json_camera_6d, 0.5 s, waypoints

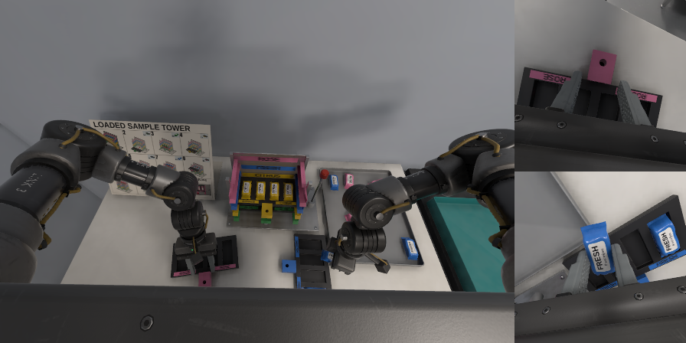R 239 266 658, 0 56 83, -37 77 -52, 31. L -170 304 667, 7 89 44, -99 12 -7, 50. Base. Head 1 56. Camera 771, 0 -56 -83
{"right": {"position": [0.239, 0.266, 0.658], "rotation": [0.927, 0.309, -0.212, -0.375, 0.767, -0.521], "gripper": 0.031}, "left": {"position": [-0.170, 0.304, 0.667], "rotation": [0.118, 0.430, -0.895, -0.990, 0.118, -0.074], "gripper": 0.050}, "base": [0.000, 0.000, 0.000], "head": [0.017, 0.976]}

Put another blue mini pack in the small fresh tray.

{"right": {"position": [0.179, 0.317, 0.663], "rotation": [0.998, 0.046, -0.037, -0.059, 0.825, -0.562], "gripper": 0.025}, "left": {"position": [-0.171, 0.304, 0.667], "rotation": [0.118, 0.430, -0.895, -0.990, 0.118, -0.073], "gripper": 0.050}, "base": [0.000, 0.000, 0.000], "head": [0.010, 0.972]}
